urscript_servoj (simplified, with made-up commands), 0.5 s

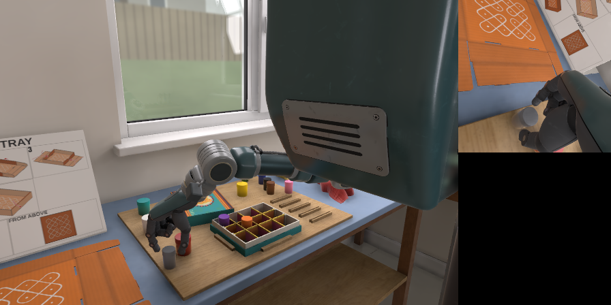R joints 36 23 -71 111 23 -67 32, 415 109 55, 0 2 -100, 71 71 1, 25, tips 15 19 125, 15 75 126, 6 44 74, -10 40 66, -21 39 60. Torso joints 704. Base. Camera -124 330 422, 78 -56 -26, -58 -81 -1
servoj([0.6334, 0.4017, -1.2370, 1.9396, 0.4067, -1.1707, 0.5655])
rq_move(188)
set_thumb([0.015, 0.019, 0.125])
set_index([0.015, 0.075, 0.126])
set_middle([0.006, 0.044, 0.074])
set_ring([-0.010, 0.040, 0.066])
set_little([-0.021, 0.039, 0.060])
set_torso([0.704])
set_base([0.000, 0.000, 0.0000])

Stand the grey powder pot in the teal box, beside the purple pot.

rq_move(227)
set_thumb([0.015, 0.028, 0.125])
set_index([0.015, 0.062, 0.126])
set_ring([-0.010, 0.041, 0.066])
